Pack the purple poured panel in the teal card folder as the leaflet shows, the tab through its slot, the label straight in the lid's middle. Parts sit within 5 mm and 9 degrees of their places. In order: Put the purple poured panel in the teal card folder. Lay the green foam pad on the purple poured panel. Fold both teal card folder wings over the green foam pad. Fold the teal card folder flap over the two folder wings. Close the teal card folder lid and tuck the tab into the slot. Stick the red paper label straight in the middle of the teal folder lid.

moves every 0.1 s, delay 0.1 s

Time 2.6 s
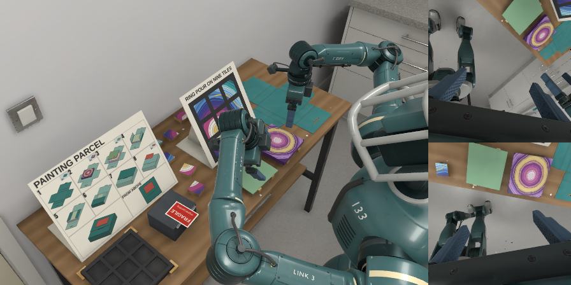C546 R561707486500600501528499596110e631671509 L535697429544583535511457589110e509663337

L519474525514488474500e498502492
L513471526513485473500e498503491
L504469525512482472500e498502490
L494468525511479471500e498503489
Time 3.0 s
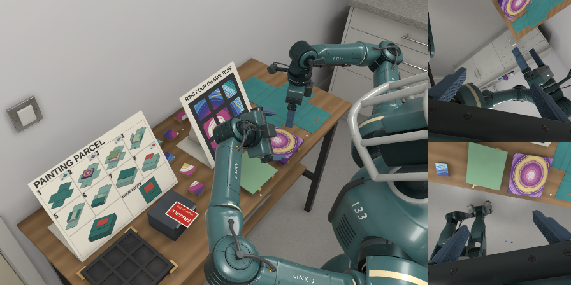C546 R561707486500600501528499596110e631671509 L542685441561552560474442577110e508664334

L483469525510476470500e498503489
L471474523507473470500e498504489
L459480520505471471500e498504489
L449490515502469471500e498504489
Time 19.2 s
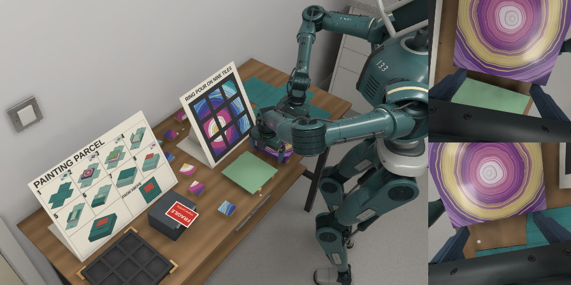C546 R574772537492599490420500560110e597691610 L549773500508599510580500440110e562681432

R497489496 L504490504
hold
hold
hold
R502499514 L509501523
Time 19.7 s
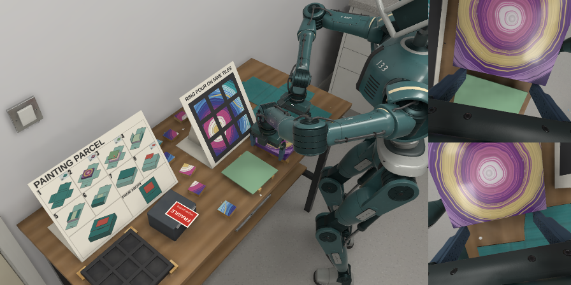C546 R574769537492599490420500560110e598689610 L549770500508599510580500440110e562680431

R508501532498501501500 L515503541502501499500e490503535
R512502540498502501500e528495535 L519503549e490503542
R513502538498502502500e530495534 L521502548502501499500e492505541
R514502536e533497531 L522503546502501498500e495506539
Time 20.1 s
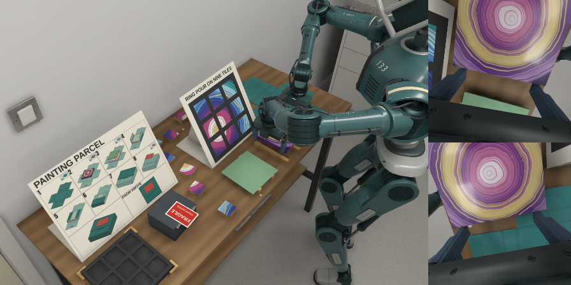C546 R578770549493599490421500561110e605688620 L553771513507599510580500439110e559680443

R514502536498502501500e535498529 L523503547502501498500
R514502537498502501500e538497528 L523503549
R512502538 L522502549502501498500
R509502538499502502500 L519502550503501498500
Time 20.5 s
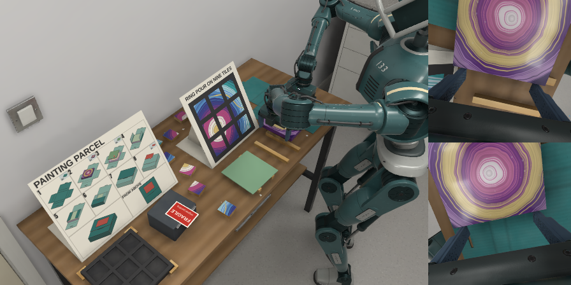C546 R585771567493599490422501562110e621687633 L559773531507599509579500438110e557683460

R505502540 L516502552503502498500
R501502541498502502500 L513503553e510514543
R498501542e536497512 L510502555e514514545
R493501542498502502500e529496509 L506502555e518515546
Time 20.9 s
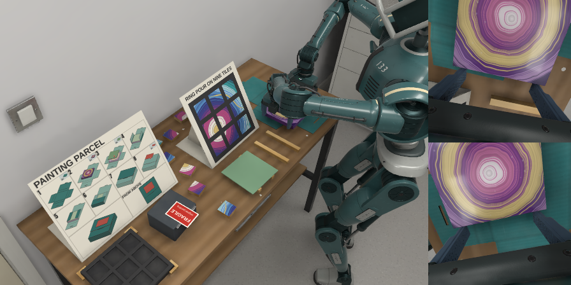C546 R590773586493599491423501564110e638687642 L563775550507599509578500437110e560688478

R490500539e523498505 L503502552503501498500
R491500523498502503500e514500503 L505501535
R493498505 L507499517
hold
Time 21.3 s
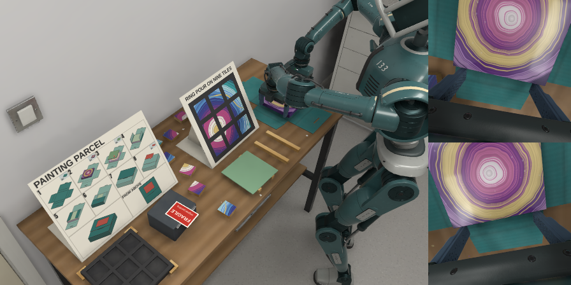C546 R589775603493599490424501565110e649686645 L561776568507599509577500436110e567693494

hold
hold
R494503497 L506505507
R494508499 L503510507502501497500
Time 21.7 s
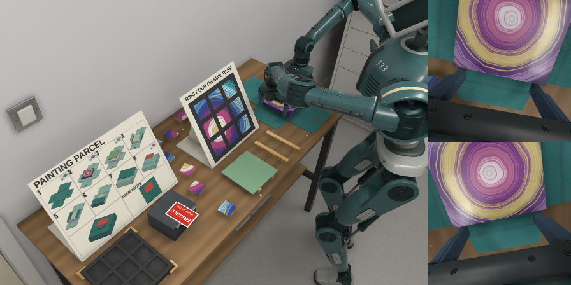C546 R589775604493599491424501565110e649686645 L561776568506599509577501436110e567693494

R495508499 L503510507
R496505498499501502500 L504506505
hold
R497499496
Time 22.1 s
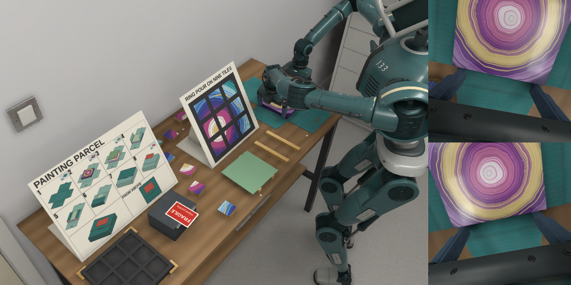C546 R588778605492599490424500565110e648687644 L560780569508599509576500435110e569697496

hold
hold
R498499497 L504500503
R499500498 L503501501
R501500499 L501501500
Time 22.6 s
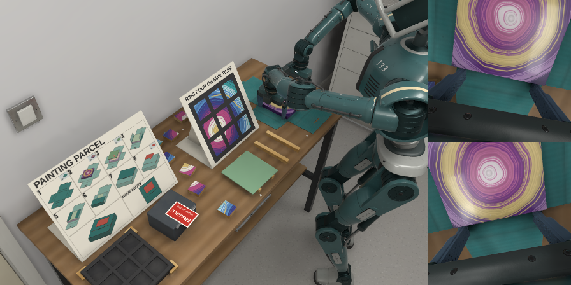C546 R588779604492599490424500565110e648687644 L560780569508599510576500435110e569697496

R502500501 L499500498
R504501503 L496500496
R504498502499499500500 L495497494
R502481494 L496481489
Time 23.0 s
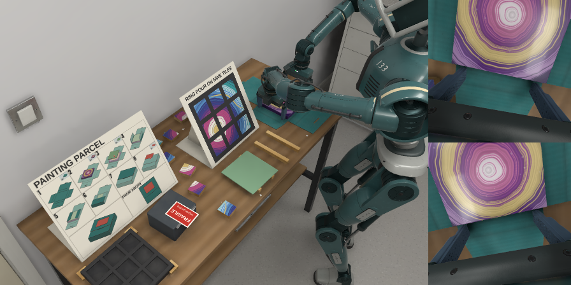C546 R589779605491599489424500565110e650687645 L559780568509599511576500435110e568697494

R497466484 L496465482
R493472467 L493470467e483472465
R490487453 L490484455500500500500
R489495447 L487493449
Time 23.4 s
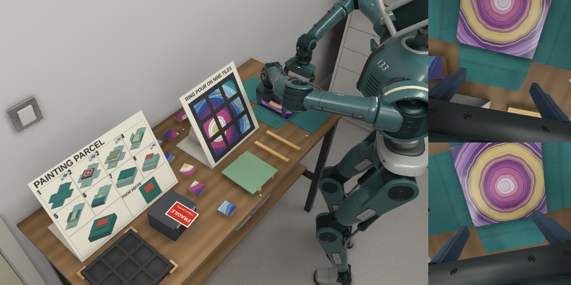C546 R588768595490599489424500565110e649684645 L557769557509599511576500435110e562689484

R488497447 L486496448500500500500
R485497448500500500500 L483496449e494490453
R482499449e447498472 L480498449499501500500e497492457
R479499450e448496468 L477500451e500495459
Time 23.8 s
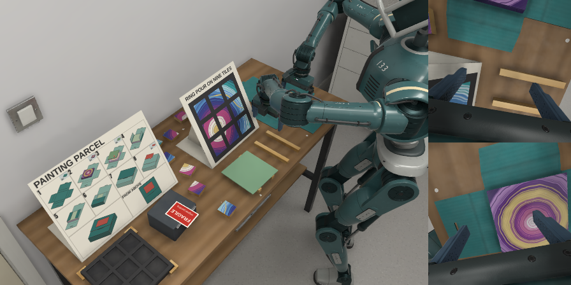C546 R582767571491599489424500565110e628685638 L551767534508599512576501435110e558684463

R476499451500501501500e453500465 L476500451e502496461
R475500452 L476501451
R475499452 L475501452
R475499452500500500500 L475502452500501501500
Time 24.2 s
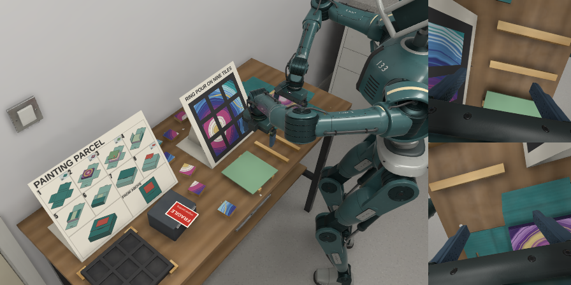C546 R571767550491599489425500566110e607685622 L541767513509599511576500435110e559682444

R475499452e470505456 L475501452e509500468
R475500452e474504455 L475500452e509499473
R475500452e478505454 L475500452499500500500e510500475
R474499452e481507453 L475501451e509501477
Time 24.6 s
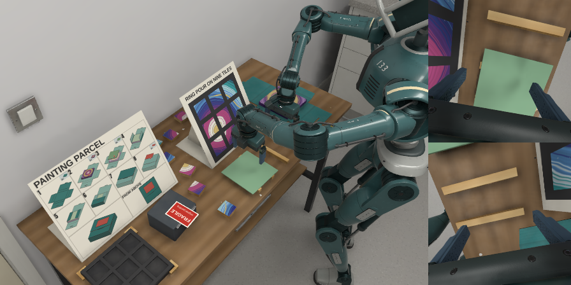C546 R560767529491599490425500566110e593688603 L531767492509599511575501434110e562683430

R474499452500501501500e485508451 L475500452
R475499452e489509450 L475501452
R477499456e493507453 L477501455499501501500
R485500473499500500500e497504471 L486501472
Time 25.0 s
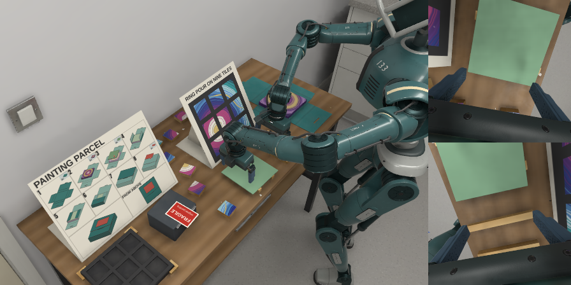C546 R550766507491599490425500566110e587691581 L520768470509599511575500434110e567683420

R494500491
L500499501
R500500502500500501500
R500500501
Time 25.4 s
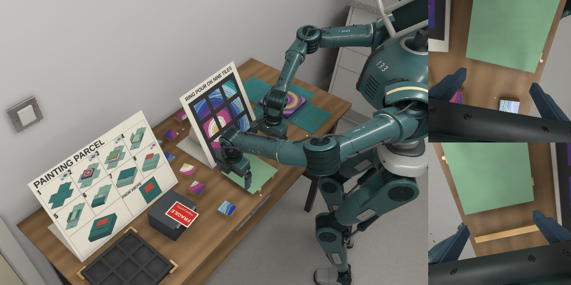C546 R547766503491599489425500567110e586692573 L518768466509599511574500433110e568684418

hold
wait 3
R499500501
L500500501
hold
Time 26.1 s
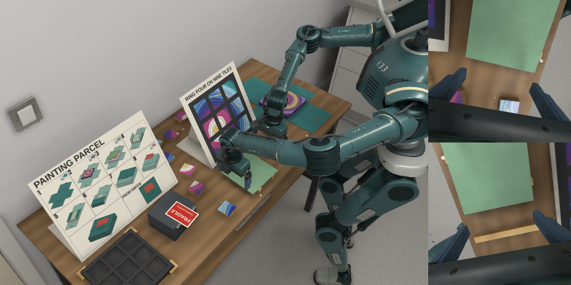C546 R547766503490599489425500567110e586692573 L518768466509599510575500433110e568684418

hold
hold
R501512499 L500512500
R501524499 L501524500500499499500
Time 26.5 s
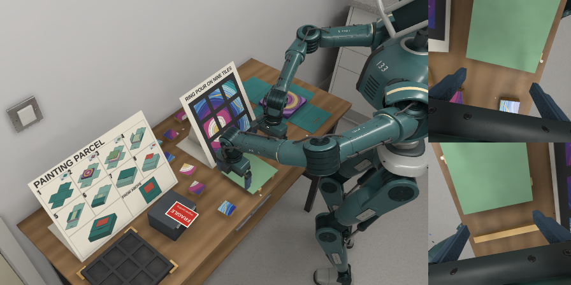C546 R547766503490599489425500567110e586692573 L518768466509599511575501433110e568684418

R500528498500501500500 L501529500
R500525498 L500526500
R499515498 L502515501
R497505497 L503505504
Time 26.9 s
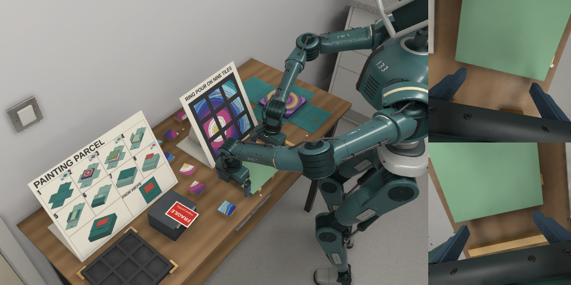C546 R547778502490599490426500567110e587699571 L519780466510599510575500434110e567690421

R496500496 L504500504
R497500496 L504500504
R498498497 L502498502
R498495498 L501495502
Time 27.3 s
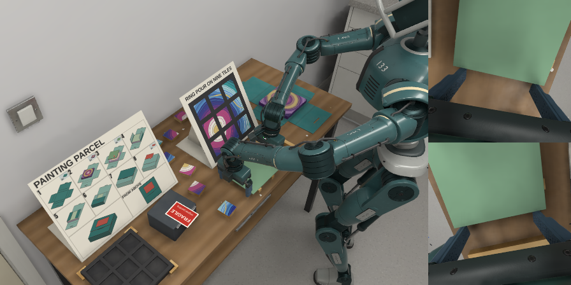C546 R546778501491599490426500567110e587700568 L520780467509599510575500434110e567690421

R498490498 L501490502
R499486499 L502486503
R499484499e498488503 L502485503
R499485498 L502486502
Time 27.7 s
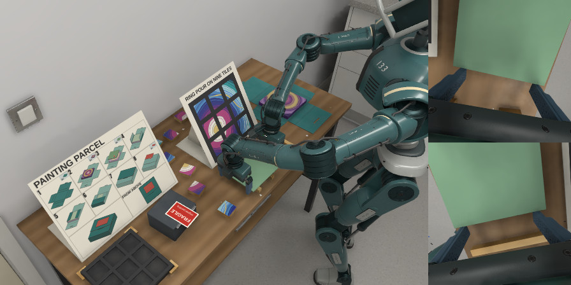C546 R546774501491599490426500567110e586698569 L520775467509599510575500434110e567688420

R498490498 L502491502
hold
hold
hold
R508500518 L511500522e496496507
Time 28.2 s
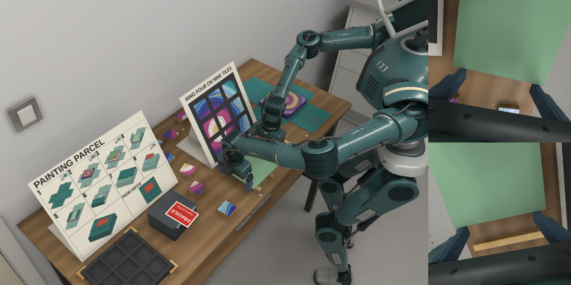C546 R546771501491599490426500567110e586695569 L520772467509599510575500434110e568687419

R517500538499500500500 L520500542e492495515
R522500547 L525499551501499499500e490497519
R524500546 L526500550e490498520
R525500544 L528500548e491499521
